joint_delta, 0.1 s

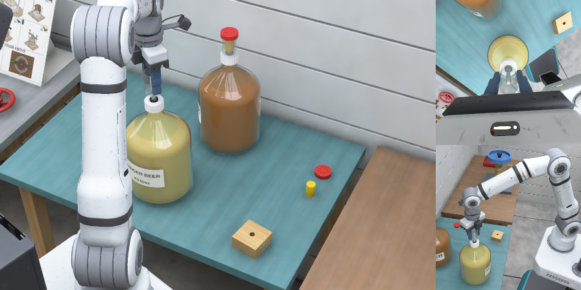R joints -38 19 98 0 63 58, 465 311 331, 0 -1 -100, -34 -94 1, 37. Torso joints 453. Camera -419 -737 1353, 54 51 -67, 68 -73 -1

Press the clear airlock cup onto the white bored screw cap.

R500501502500497500491
